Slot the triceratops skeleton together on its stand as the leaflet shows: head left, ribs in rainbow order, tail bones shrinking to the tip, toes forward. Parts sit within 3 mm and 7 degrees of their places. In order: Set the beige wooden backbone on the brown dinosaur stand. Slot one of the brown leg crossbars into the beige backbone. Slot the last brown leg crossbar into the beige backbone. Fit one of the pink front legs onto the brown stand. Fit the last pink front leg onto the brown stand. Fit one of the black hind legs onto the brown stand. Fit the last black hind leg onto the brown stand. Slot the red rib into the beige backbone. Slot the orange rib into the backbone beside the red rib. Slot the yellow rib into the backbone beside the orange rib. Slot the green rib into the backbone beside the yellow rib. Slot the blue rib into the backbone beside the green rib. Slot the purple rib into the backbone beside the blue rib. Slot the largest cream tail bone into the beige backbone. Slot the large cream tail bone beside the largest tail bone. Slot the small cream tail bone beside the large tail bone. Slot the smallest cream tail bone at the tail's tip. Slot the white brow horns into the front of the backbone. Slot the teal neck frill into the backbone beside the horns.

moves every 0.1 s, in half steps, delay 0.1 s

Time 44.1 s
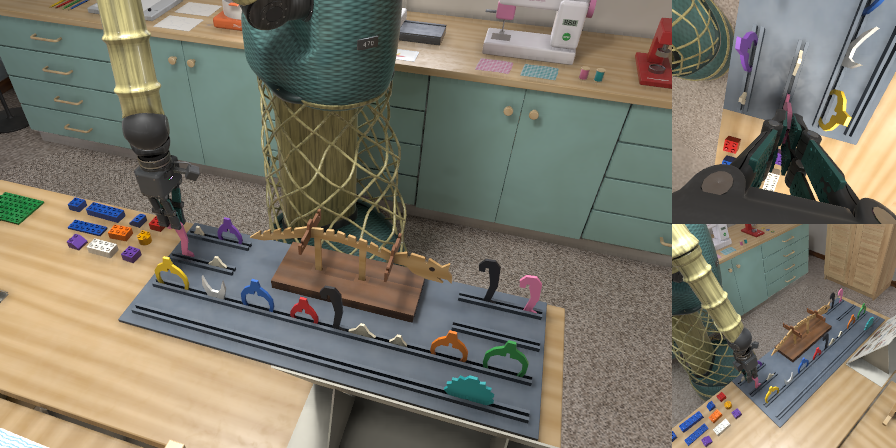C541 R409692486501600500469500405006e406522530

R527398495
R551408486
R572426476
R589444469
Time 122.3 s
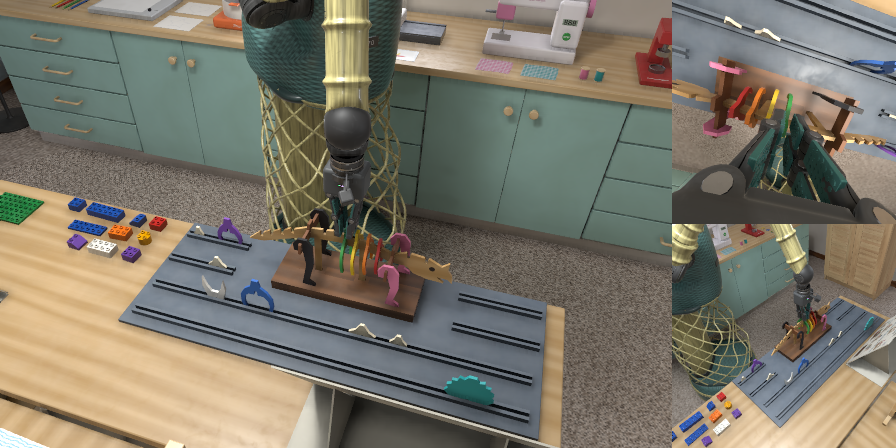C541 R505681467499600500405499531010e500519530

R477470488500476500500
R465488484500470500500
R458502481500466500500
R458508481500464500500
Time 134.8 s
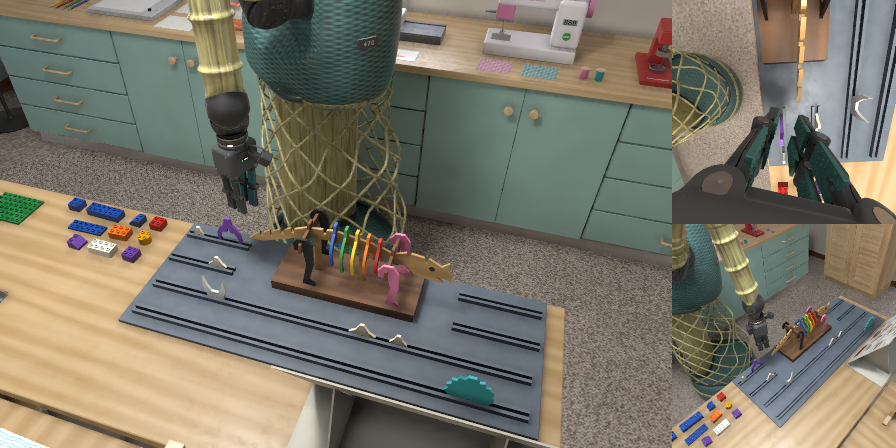C541 R445691496501600499444500417022e437517522

R457534521499466502500
R469538517499470502500
R479534512500478500500
R490526505
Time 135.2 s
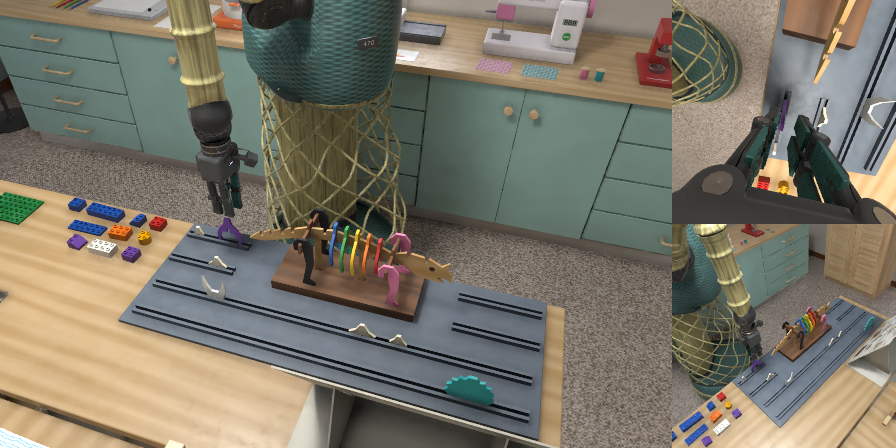C541 R437698500501600499464500407022e433521518

R498514499499496502500
R502506501
hold
hold
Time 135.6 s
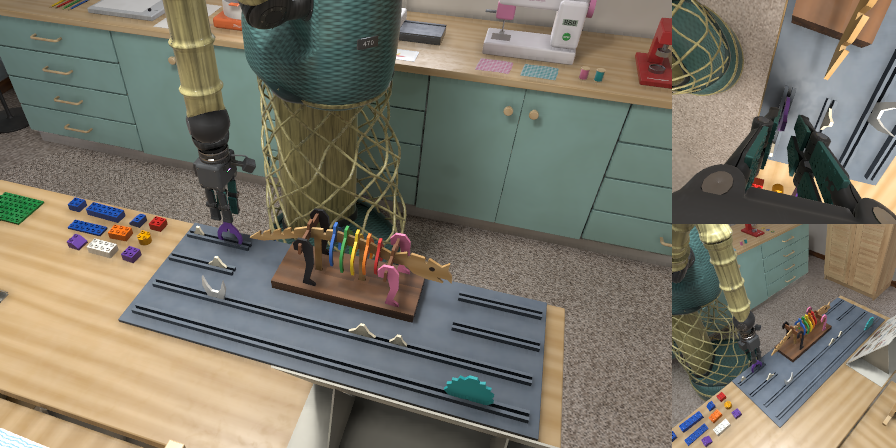C541 R436702500500600499469500405022e434525514

hold
hold
hold
hold
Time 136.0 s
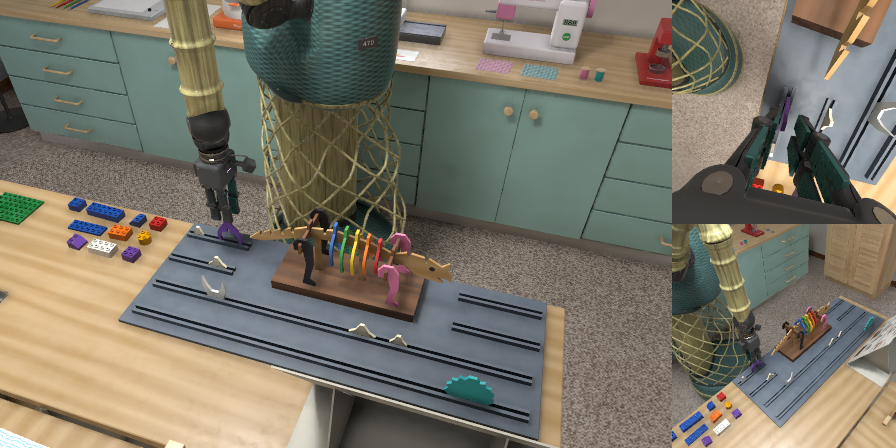C541 R435702500500600499469499405022e435525514

R502514501502500501500
R502528501
R502536501
R500534500
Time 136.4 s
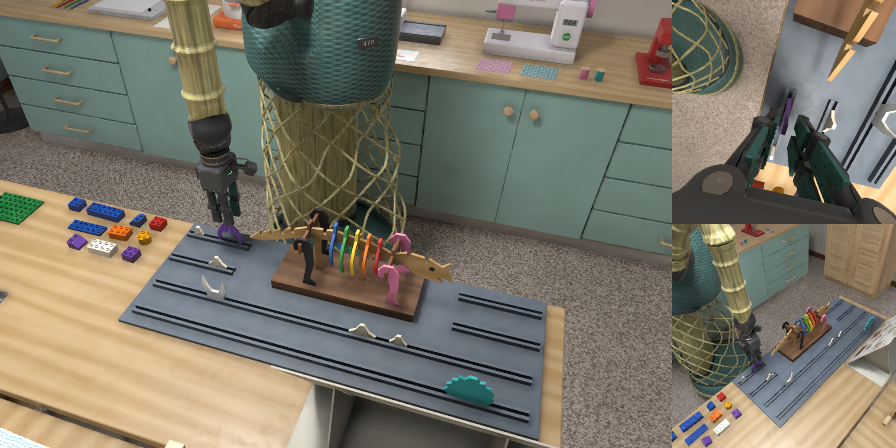C541 R436706500500600500469500405022e437529509

R499524502
R501512503
R502504501
hold
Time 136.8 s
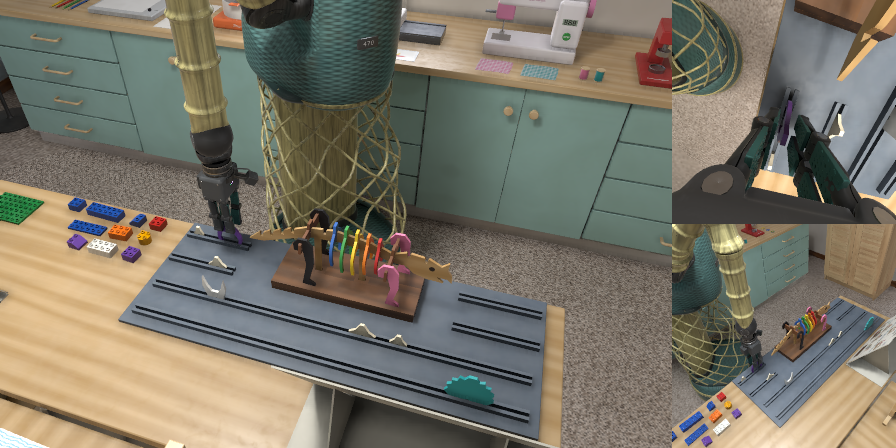C541 R436710500500600500469500405022e438533506

hold
R500500500500500500478
hold
R502500501
hold
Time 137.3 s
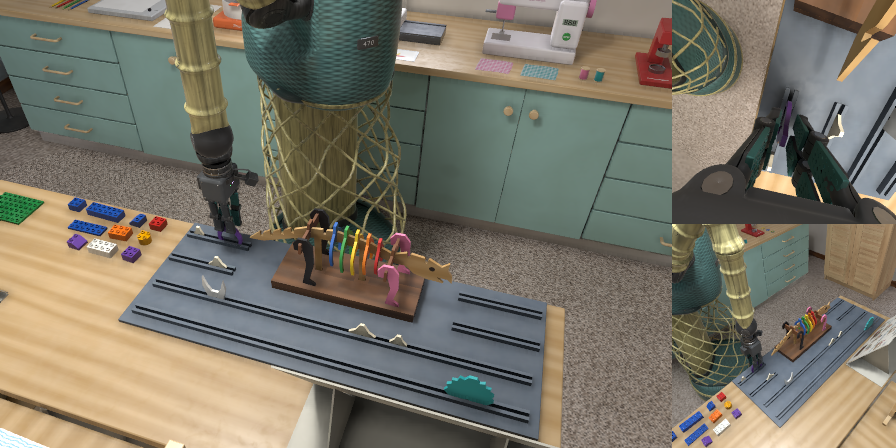C541 R436711500500600500469500405006e438533506

hold
hold
hold
hold
R499488502
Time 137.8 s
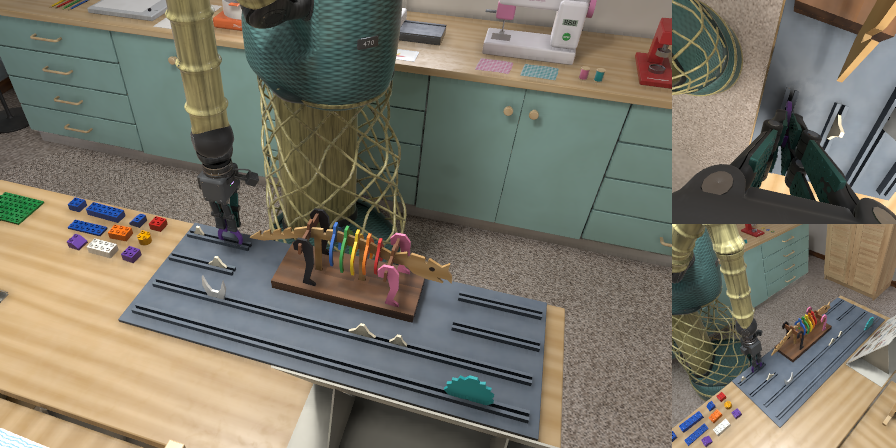C541 R436711500500600500469500405006e439533506

R499474502500502500500
R502452501500510500500
R506434500502520501500
R517428493502528501500
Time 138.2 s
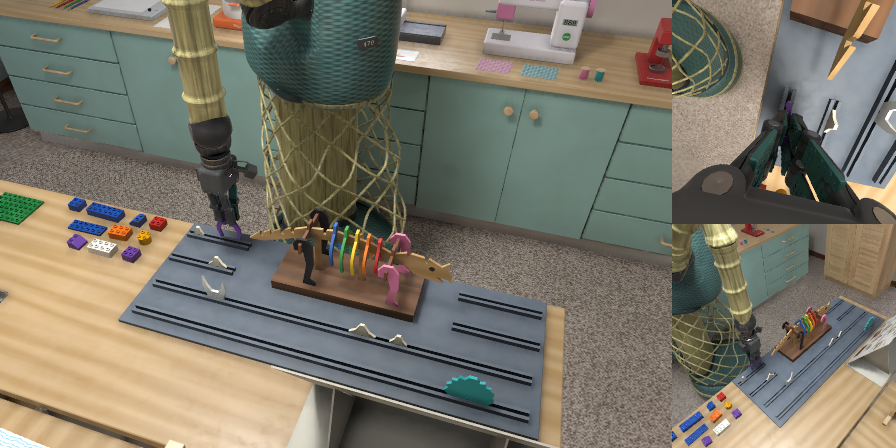C541 R436701500500600500462500408006e435524515

R527430488500534500500
R538438481500536500500
R546446478502536501500
R553450474502536501500
